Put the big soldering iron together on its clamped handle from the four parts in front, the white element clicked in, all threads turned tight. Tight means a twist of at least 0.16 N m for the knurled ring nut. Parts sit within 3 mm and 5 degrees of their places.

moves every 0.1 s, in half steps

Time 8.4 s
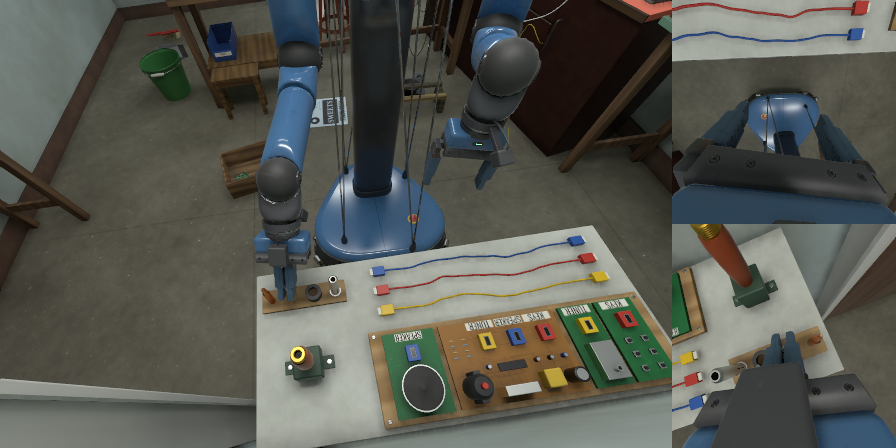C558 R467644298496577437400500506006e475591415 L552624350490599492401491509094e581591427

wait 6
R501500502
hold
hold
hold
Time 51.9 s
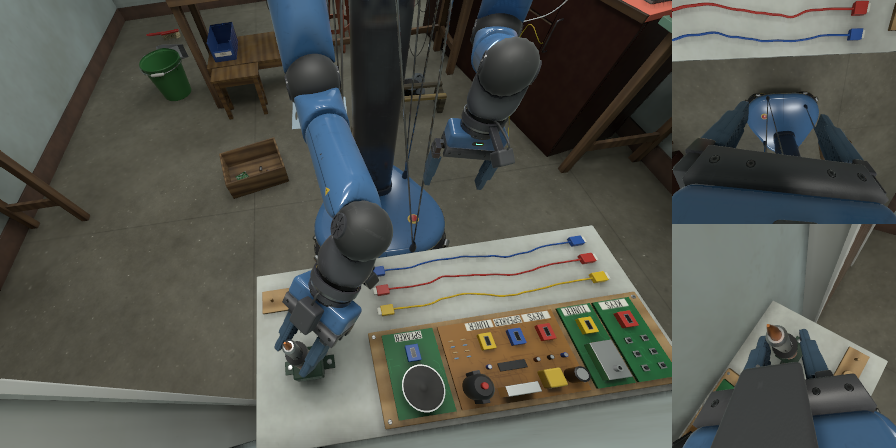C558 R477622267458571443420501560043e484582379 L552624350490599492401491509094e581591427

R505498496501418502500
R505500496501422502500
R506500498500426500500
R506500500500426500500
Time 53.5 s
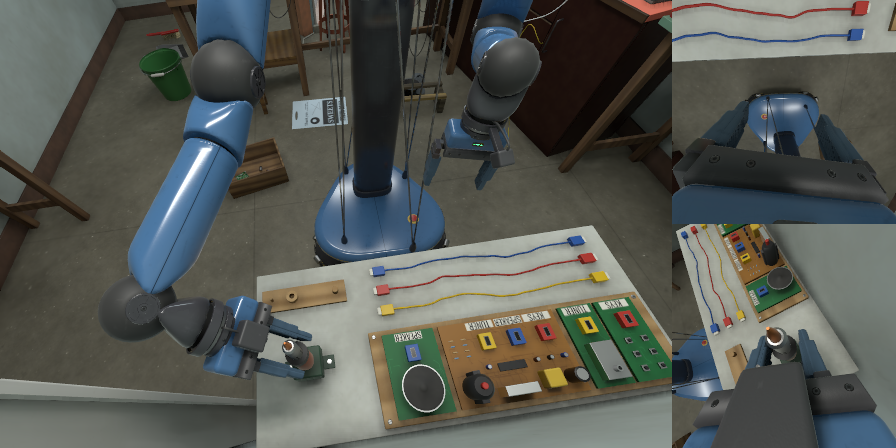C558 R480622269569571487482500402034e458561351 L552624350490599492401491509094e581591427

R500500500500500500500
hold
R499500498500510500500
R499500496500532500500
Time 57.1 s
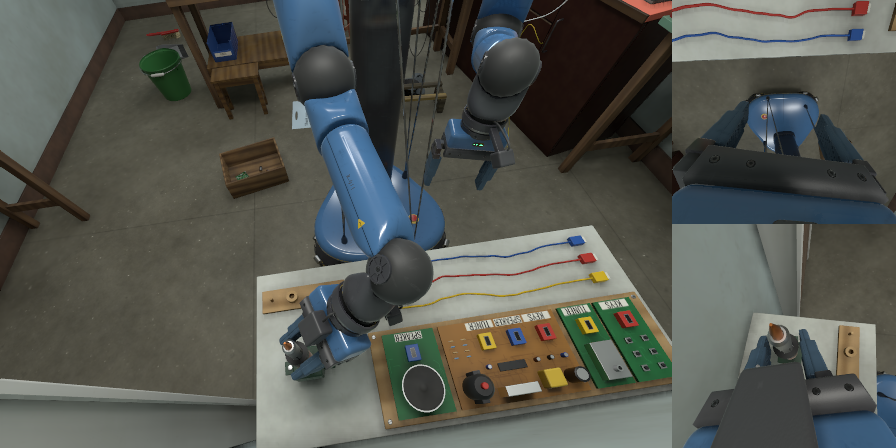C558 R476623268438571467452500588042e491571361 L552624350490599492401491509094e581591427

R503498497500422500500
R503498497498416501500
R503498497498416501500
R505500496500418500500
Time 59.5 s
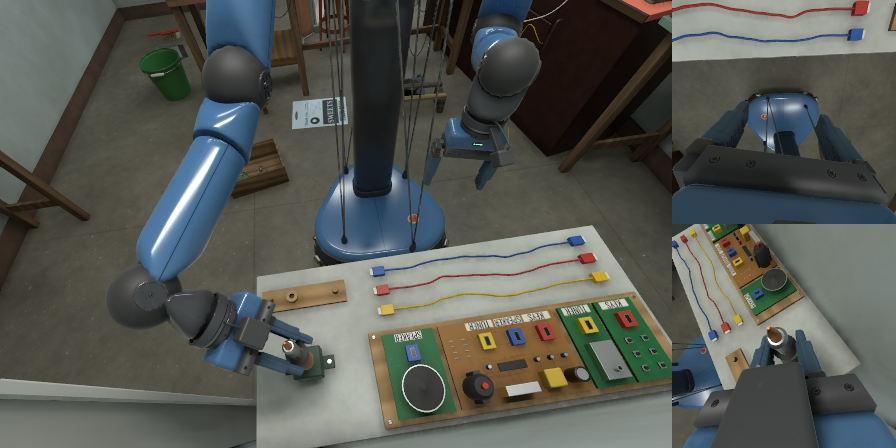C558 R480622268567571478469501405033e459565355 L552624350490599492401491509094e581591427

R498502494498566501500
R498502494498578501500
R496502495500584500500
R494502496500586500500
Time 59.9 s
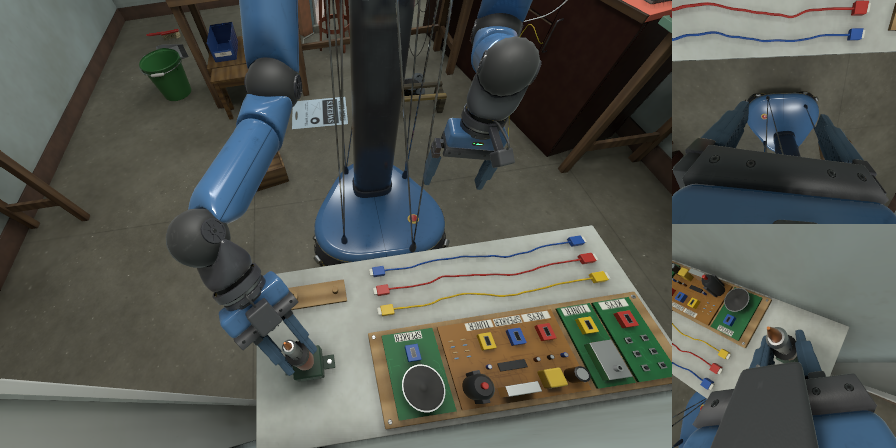C558 R479622267543571444421500439033e467581376 L552624350490599492401491509094e581591427

R495502498500586500500
R495502498500580500500
R494502500500574500500
R494502502501574502500
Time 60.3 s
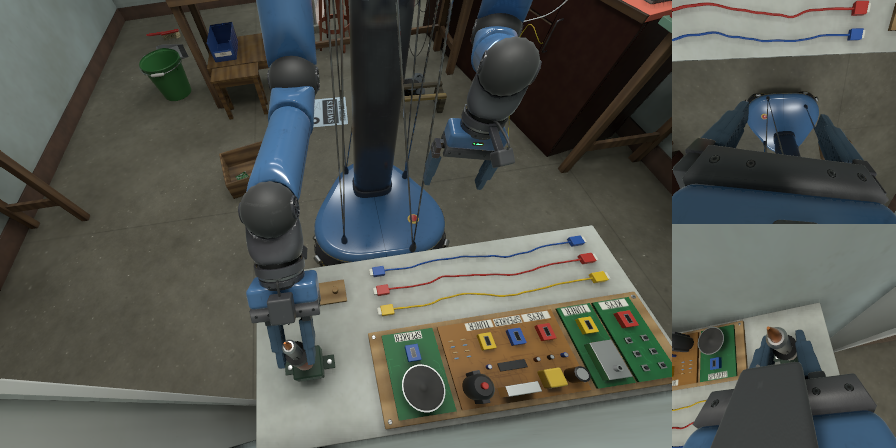C558 R478622267503571430400500496033e474586387 L552624350490599492401491509094e581591427

R494502502501574502500
R494502502500574500500
R495502504500578500500
R495502504500582500500
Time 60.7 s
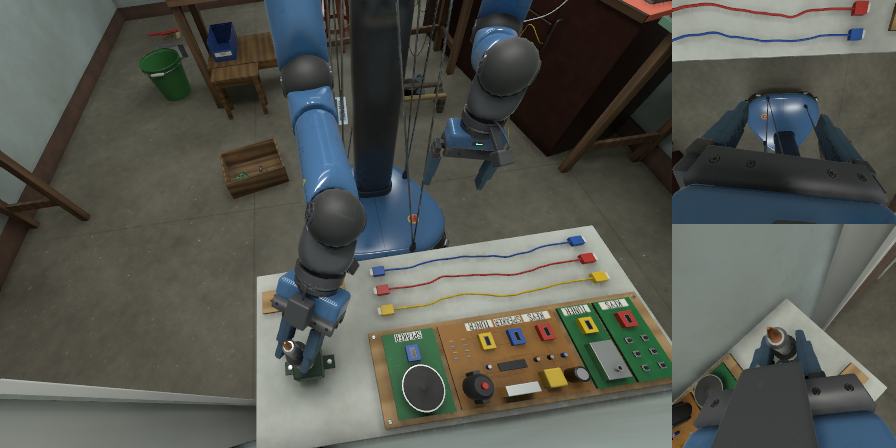C558 R477622267463571440415500552033e481584382 L552624350490599492401491509094e581591427

R496502506500584500500
R498502505500584500500
R498502505500578500500
R500502504500566500500
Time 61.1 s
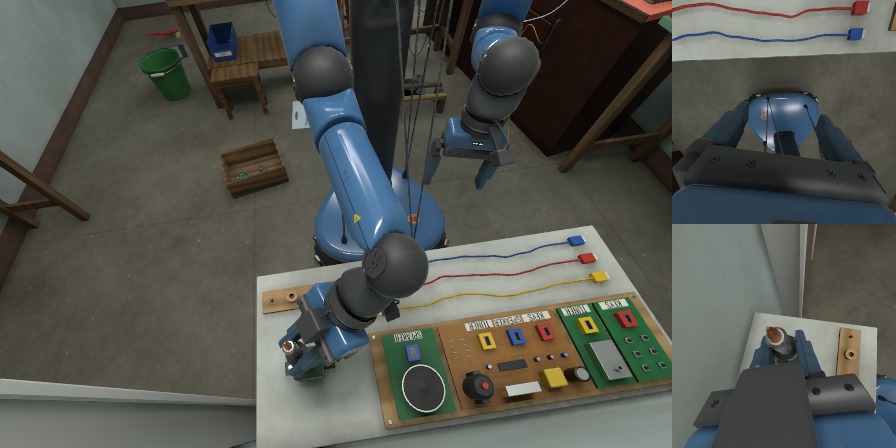C558 R476622268435571472460500592033e490572363 L552624350490599491401491509094e581591427

R501500504500552500500
R501500504500528500500
hold
hold
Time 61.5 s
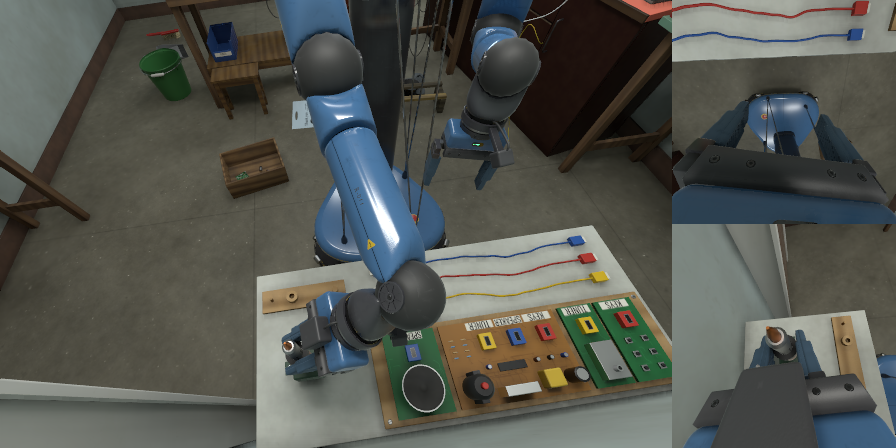C558 R476622269431571484477501597033e494562353 L552624350490599492401491509094e581591427

R503500501500500500510
hold
hold
hold
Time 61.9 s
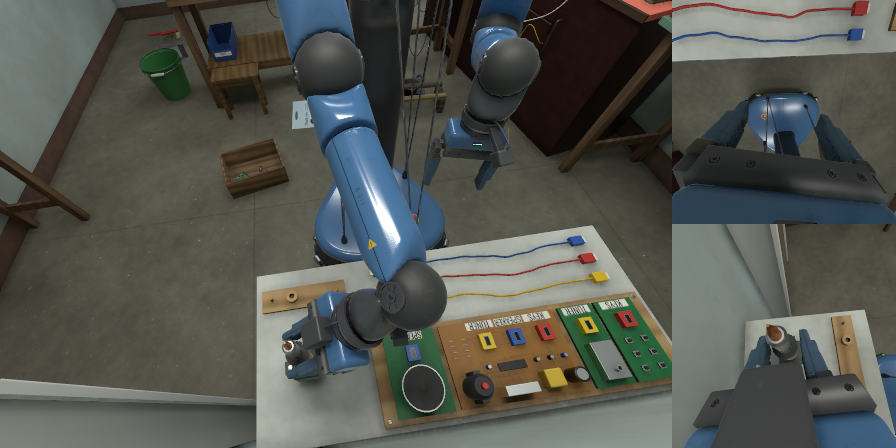C558 R476622269431571484477500597043e494562353 L552624350490599492401491509094e581591427

hold
R499500498500486500500
R499502498500464500500
R499502498500446500500
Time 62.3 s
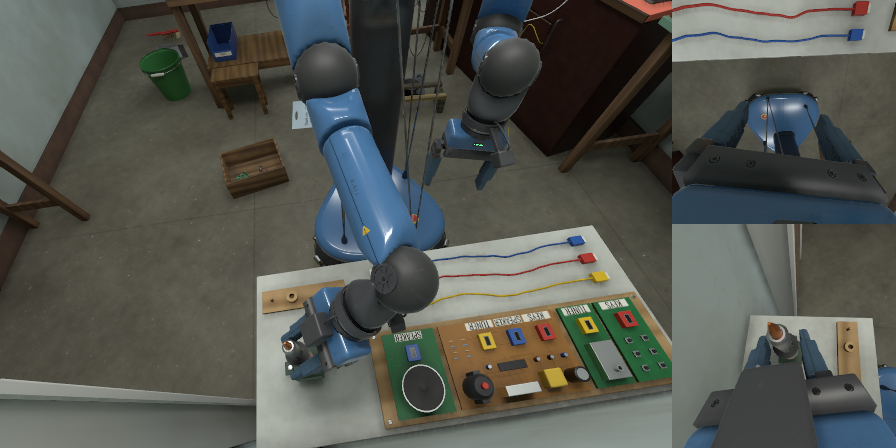C558 R476623268436571472460500592043e492568359 L552624350490599492401491509094e581591427

R500500496500430500500
R502498495500420500500
R503498497498416501500
R505498496498414501500
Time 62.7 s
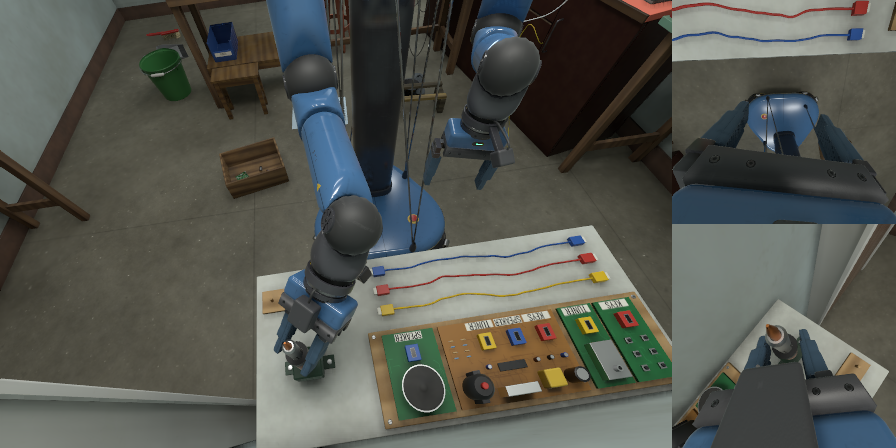C558 R477623267464571440414501551043e483583379 L552624350490599492401491509094e581591427

R505500496501418502500
R506500498501424502500
R506500500500426500500
R506500500500426500500
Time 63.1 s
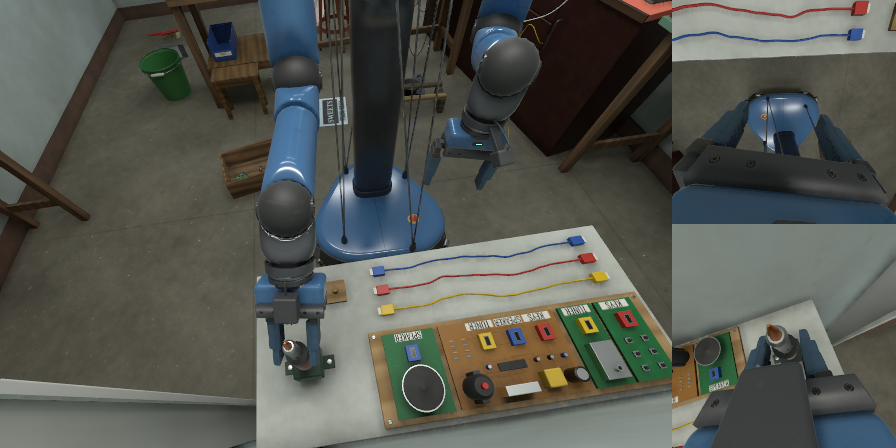C558 R478623267503571430400500495043e476587388 L552624350490599492401491509094e581591427

R506500500500426500500
R507500502500424500500
R507498502499420498500
R508498503499414498500
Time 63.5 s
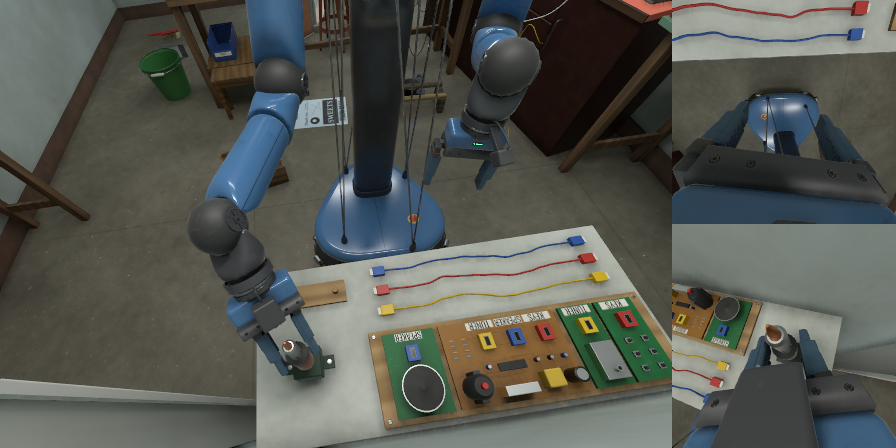C558 R479623267543571444420500440043e469584381 L552624350490599491401491509094e581591427

R508498503500414500500
R506500504500416500500
R504498505500426500500
R501496504498438501500
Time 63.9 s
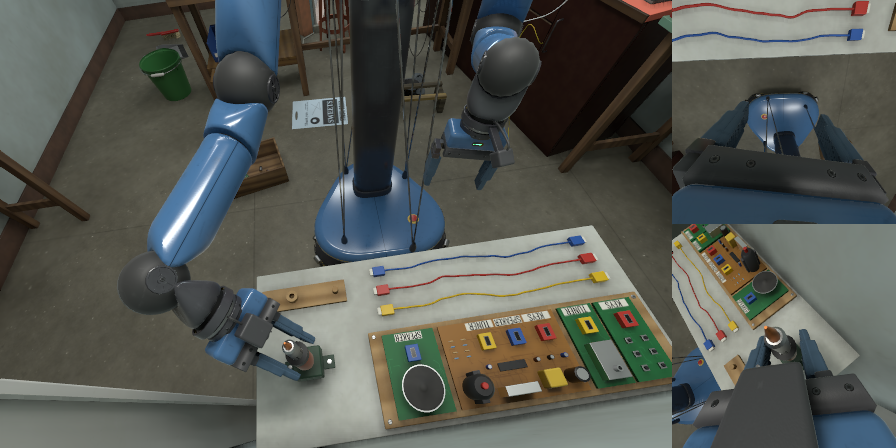C558 R480623268567571477468500405043e461570360 L552624350490599492401491509094e581591427

R502498506498454501483
R500500506500478500500
hold
hold
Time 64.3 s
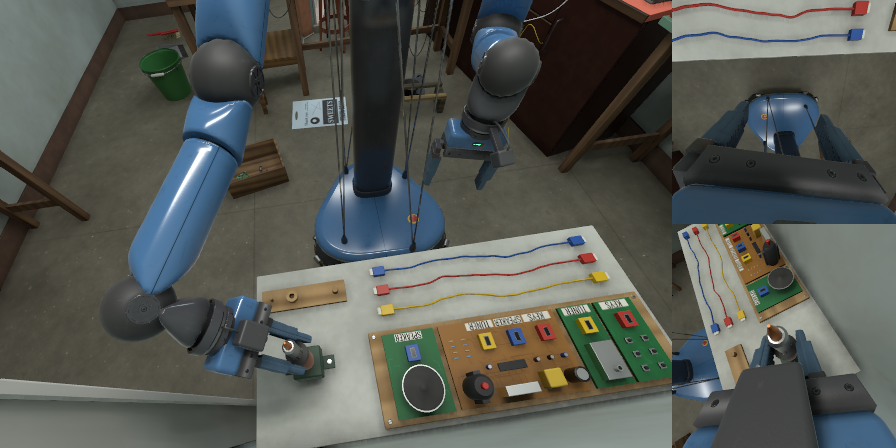C558 R480623269570570488483500402033e458561351 L552624350490599492401491509094e581591427

R500498500
hold
R499500498501510502500
R499500496501532502490
R498500494501552502500
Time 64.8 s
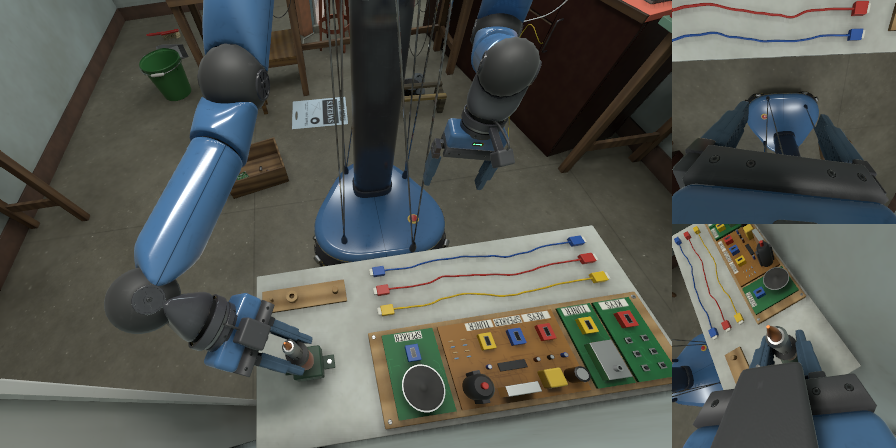C558 R480623268568571480472500404033e460566356 L552624350490599492401491509094e581591427

R498500494500568500500
R498500494500580500500
R496500495500586500500
R494500496500588500500
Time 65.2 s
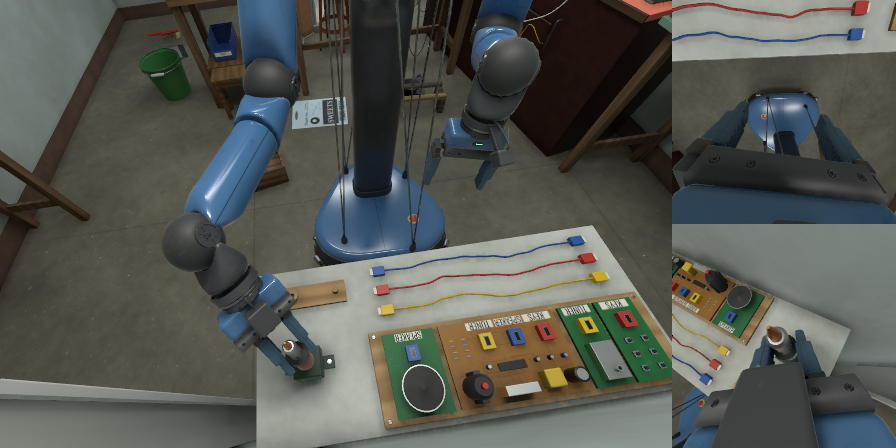C558 R480623267545571446424500435033e467582377 L552624350490599492401491509094e581591427

R495500498500584500500
R495500498500578500500
R496500500500574500500
R494500500500572500500
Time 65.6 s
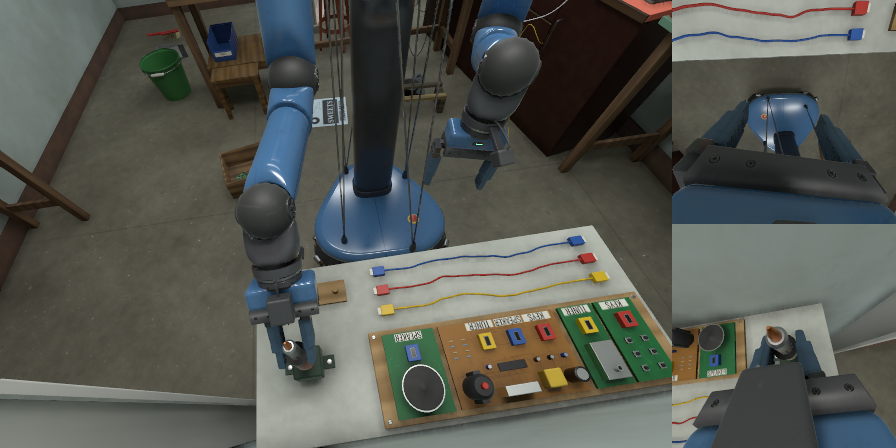C558 R478623267506571430400500492033e475586388 L552624350490599492401491509094e581591427

R494500502500572500500
R494500502500574500500
R495500504500580500500
R495500504501584502500
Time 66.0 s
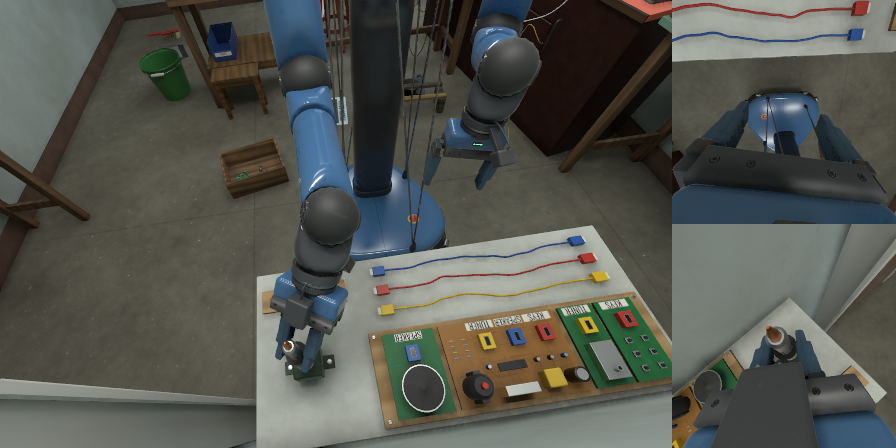C558 R477623267466571438412500548033e482584382 L552624350490599492401491509094e581591427

R496500506501584502500
R498500505500582500500
R498500505500576500500
R500500504500564500500
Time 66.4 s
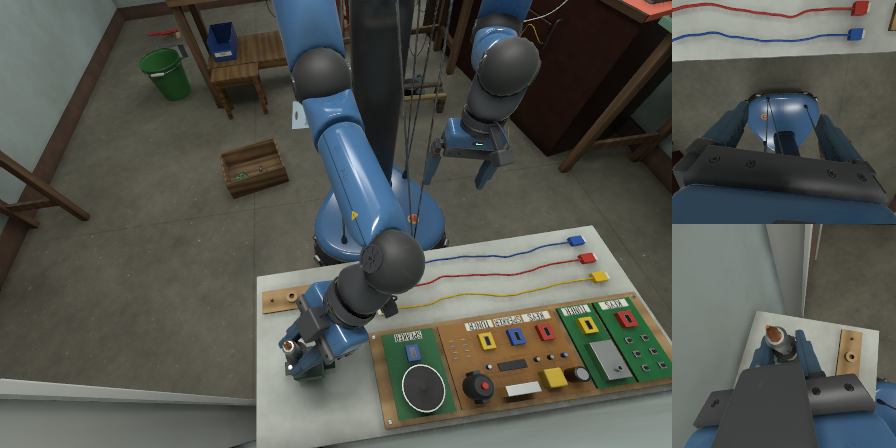C558 R476623268436571470457500590033e491571362 L552624350490599491401491509094e581591427

R501500504500546500500
R501500504500522500500
hold
hold
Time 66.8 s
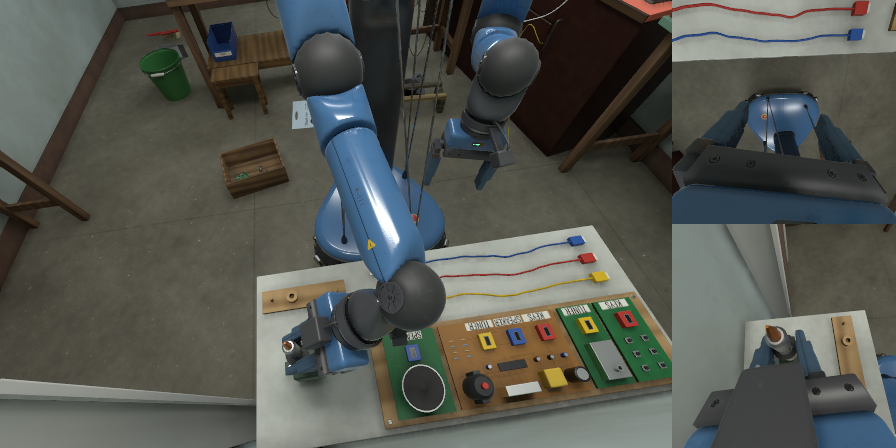C558 R476623269431571484477500597033e494562353 L552624350490599492401491509094e581591427

R503500501500500500510
hold
hold
hold
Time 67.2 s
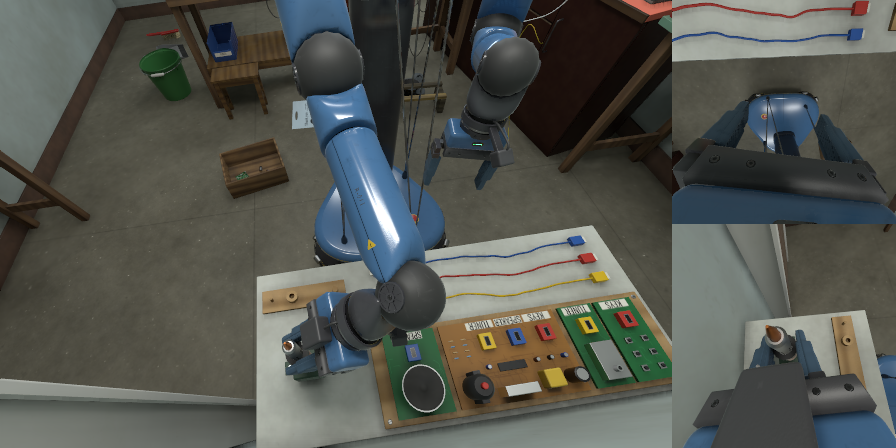C558 R476623269431571484477500597033e494562353 L552624350490599492401491509094e581591427

hold
hold
hold
R499500498500482500500
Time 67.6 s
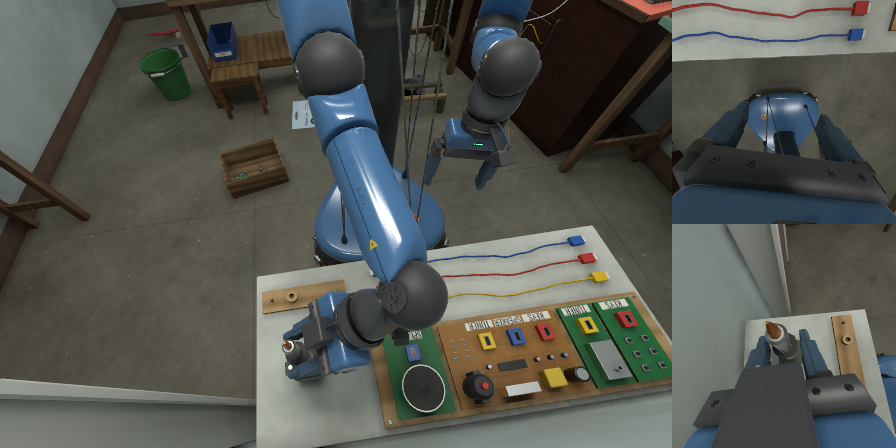C558 R476623269431571484477500597043e494562353 L552624350490599492401491509094e581591427

R499500496500460500500
R499502498500442500500
R501500497500428500500
R503498497500420500500
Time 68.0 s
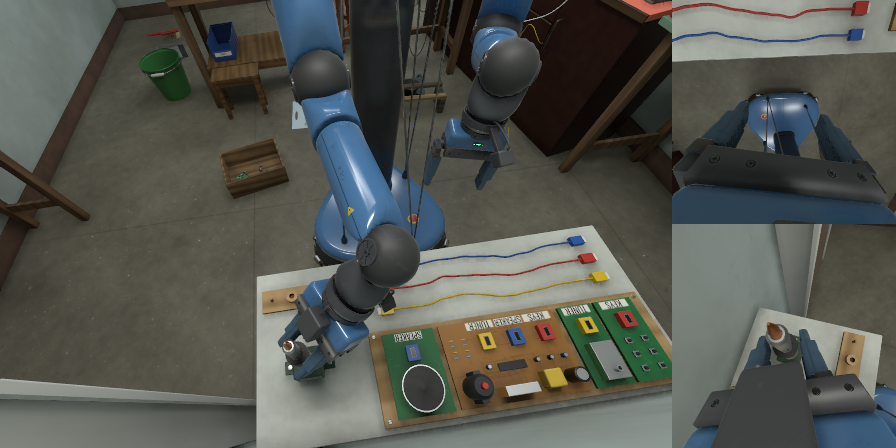C558 R476623268444571457439500580043e488577370 L552624350490599492401491509094e581591427

R502498495500416500500
R505498496499414503500
R505500496498418501500
R506500498500424500500
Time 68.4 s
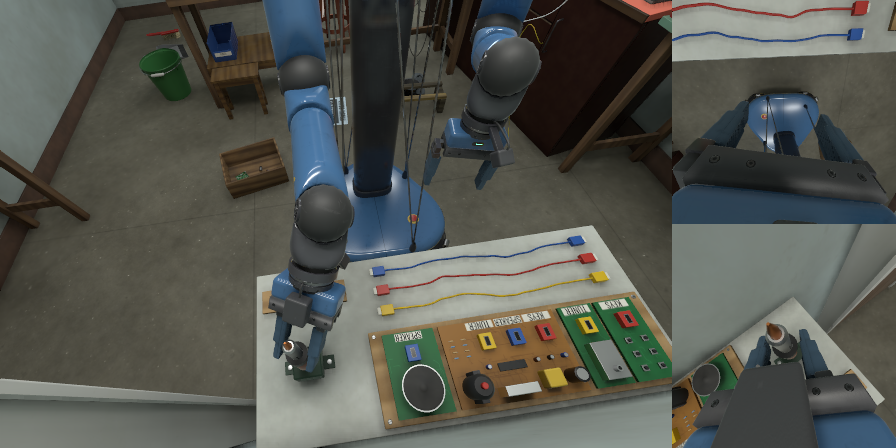C558 R477623267481571432404500528043e479586386 L552624350490599492401491509094e581591427

R506500500500426500500
R506500500500426500500
R506500500500426500500
R507498502500424500500
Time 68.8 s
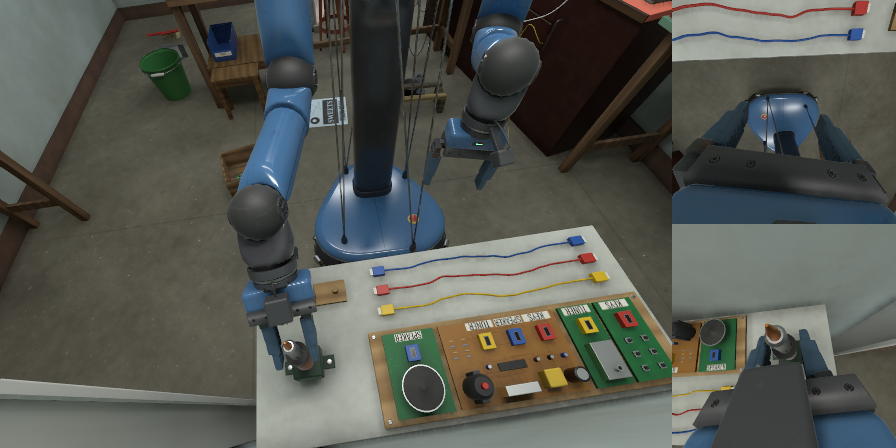C558 R478623267520571433404500472043e473586386 L552624350490599492401491509094e581591427

R507498502498418501500
R508498503500414500500
R508498503500414500500
R506498504500416500500
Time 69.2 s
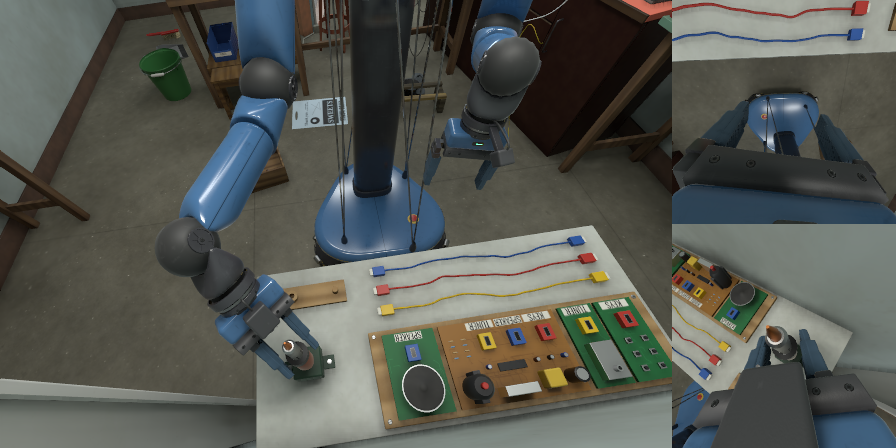C558 R480623268556571458440500420043e464578370 L552624350490599491401491509094e581591427

R502498506500428500500
R502498506500440500483
R502500506500460500500
R501498504500484500500
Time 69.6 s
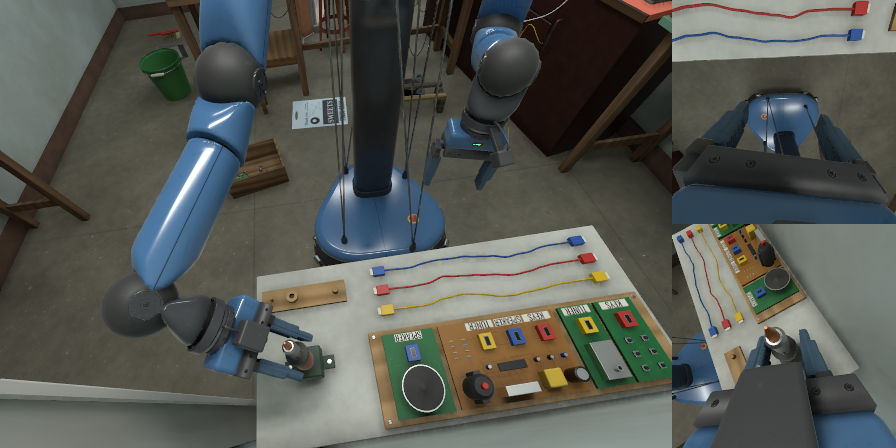C558 R480622268570570486481500402042e458561352 L552624350490599492401491509094e581591427

hold
hold
hold
hold
R499500498499514503490
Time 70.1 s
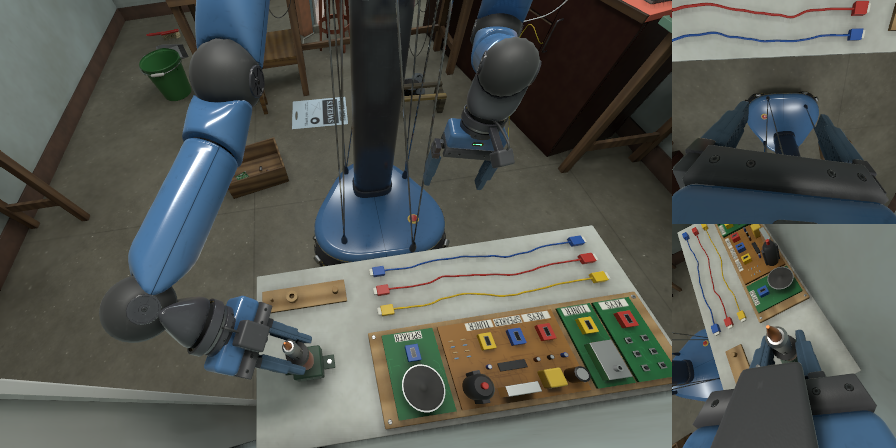C558 R480623269570570488482500402033e458561351 L552624350490599492401491509094e581591427

R499502496499536503500
R498502494498556501500
R498502494498570501500
R496502495500580500500
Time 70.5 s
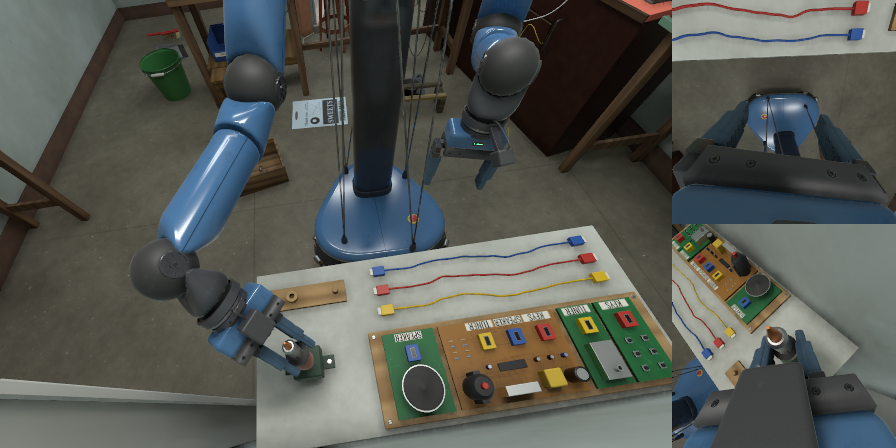C558 R480623268559571462446500416033e463576368 L552624350490599492401491509094e581591427

R496502495500584500500
R495502498500586500500
R495502498500582500500
R494502500501576502500
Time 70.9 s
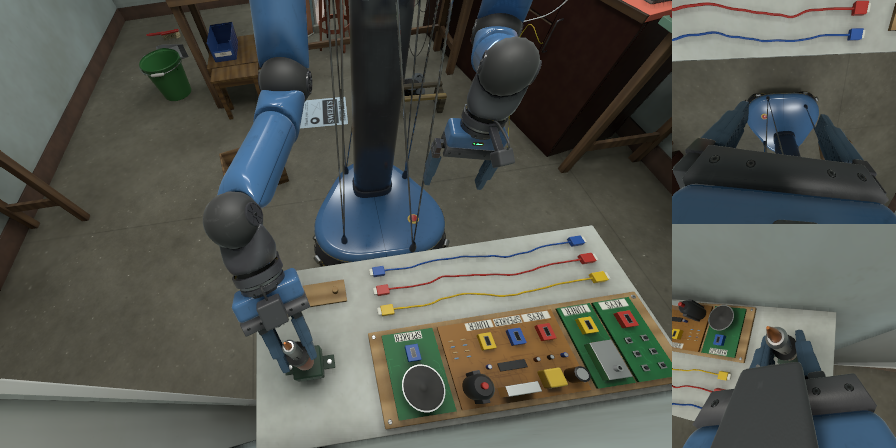C558 R479623267525571434406500465033e472585385 L552624350490599492401491509094e581591427

R494502500501574502500
R494502502500574500500
R494502502500572500500
R495502504500574500500
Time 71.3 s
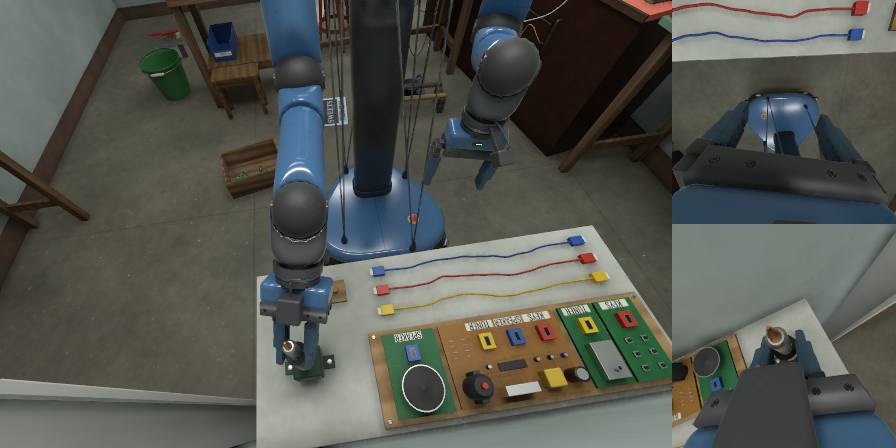C558 R477623267485571431402500521032e478586386 L552624350490599492401491509094e581591427

R495502504500580500500
R496502506501584502500
R496502506500584500500
R498502505500584500500
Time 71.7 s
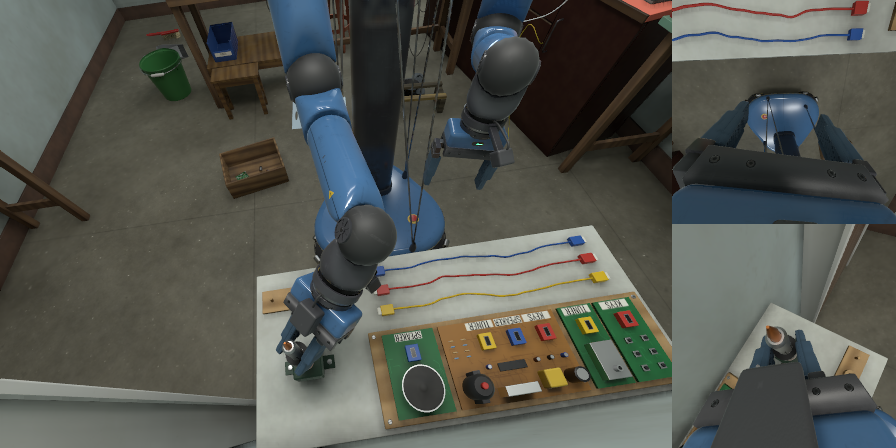C558 R476623267447571453433500575032e487579372 L552624350490599491401491509094e581591427

R500502506500576500500
R500502506500562500500
R501500504500544500500
R503500503500520500500
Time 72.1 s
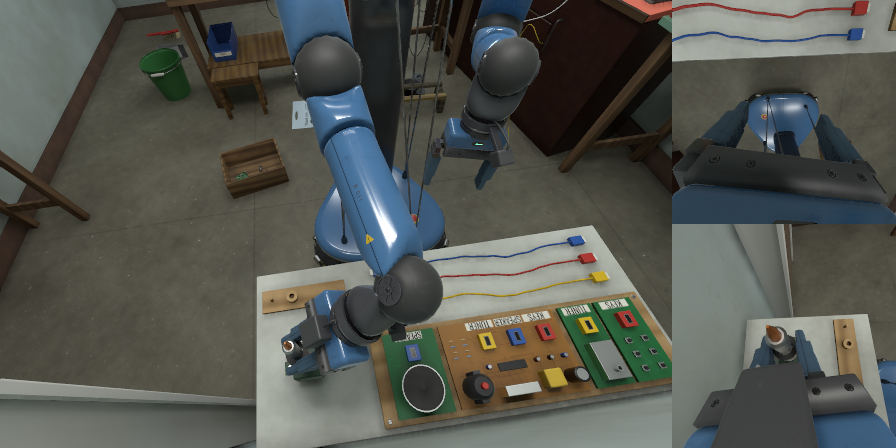C558 R476623268431571482475500597032e494562353 L552624350490599491401491509094e581591427

R503500501
hold
hold
R503500501500500500510
hold
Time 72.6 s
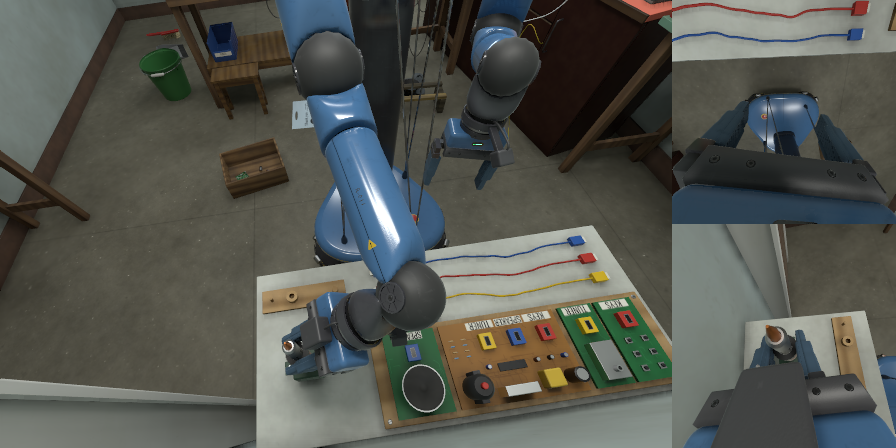C558 R476623269431570484477500597032e494562352 L552624350490599492401491509094e581591427

hold
hold
hold
hold
